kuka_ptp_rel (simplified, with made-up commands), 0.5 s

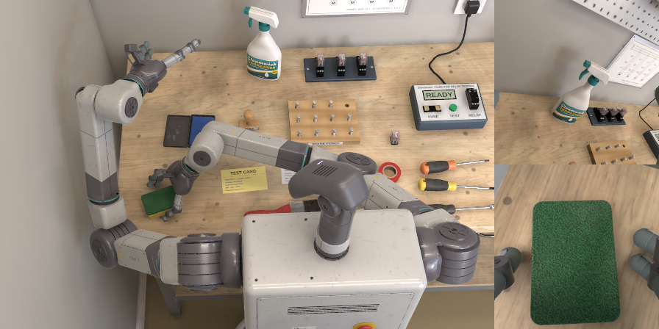R joints 66 -21 -76 56 -105 62 -133, 351 401 28, -17 59 -79, 94 34 5, 91, tips 0 -55 145, 12 54 147, -12 53 147. L joints 33 41 20 115 -109 73 -75, 584 338 386, 87 -43 -22, -31 -84 45, 126, tips 0 75 145, 12 -74 147, -12 -74 147. Torso joints 267. Camera -431 167 1553, 50 0 -87, -3 -100 -1

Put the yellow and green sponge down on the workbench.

R: PTP_REL {A1 0.87, A2 0.53, A3 0.41, A4 1.33, A5 0.28, A6 0.81, A7 0.94}
R: GRIP(91.3)
R: SET_index({index_x 0.0, index_y -1.8, index_z -0.7})
